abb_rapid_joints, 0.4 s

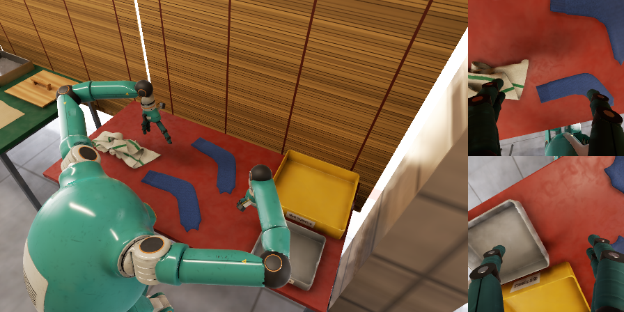R joints 100 77 -64 111 -81 93 147, 473 -242 147, 0 0 -100, 0 100 0, 126, tips 0 -75 146, 12 74 147, -12 74 147. L joints 77 100 -40 118 -71 89 -35, 417 330 182, 4 -13 -99, 22 -97 13, 126, tips 0 75 145, 12 -74 147, -12 -74 147. Torso joints 415. Base. Camera -47 -652 1135, 49 50 -72, 75 -66 4
T_ROB_R: MoveAbsJ [99.5,76.9,-63.9,110.6,-81.4,93.4,147.5], vmax, fine, tool0;
T_ROB_R: g_MoveTo 126.1;
T_ROB_R: Set_thumb [0.0,-74.9,145.6];
T_ROB_R: Set_index [11.5,73.6,146.7];
T_ROB_R: Set_middle [-11.5,73.6,146.7];
T_ROB_L: MoveAbsJ [76.6,99.6,-39.8,117.6,-70.5,88.6,-34.9], vmax, fine, tool0;
T_ROB_L: g_MoveTo 126.1;
T_ROB_L: Set_thumb [0.0,75.1,145.4];
T_ROB_L: Set_index [11.5,-74.1,146.5];
T_ROB_L: Set_middle [-11.5,-74.1,146.5];
Set_torso [415.0];
Set_base [0.0,0.0,0.0];

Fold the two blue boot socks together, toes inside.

T_ROB_L: MoveAbsJ [89.2,99.1,-54.9,117.5,-72.1,86.1,-34.4], vmax, fine, tool0;
Set_base [0.0,0.1,0.0];
